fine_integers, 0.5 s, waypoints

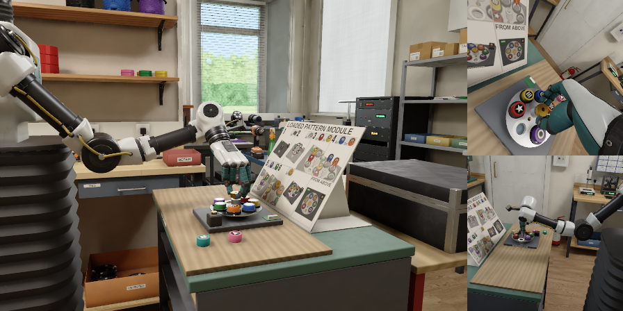R 568 -274 90, -1 0 -100, 31 -95 -1, 30, tips 15 23 124, 25 68 125, 7 68 125, -10 42 56, -22 42 51. Base. Camera 260 -1112 317, 33 93 -14, 94 -34 1
56791,-27432,9046,-30974,-4946,80,2986,1451,2324,12432,2474,6836,12533,690,6786,12518,-1046,4250,5604,-2194,4195,5086,0,0,0

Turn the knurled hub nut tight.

56851,-27475,9060,-23159,-21201,112,3181,1435,2334,12433,2374,7036,12533,598,6978,12520,-1040,4104,6265,-2114,4049,5654,-14,-1,1
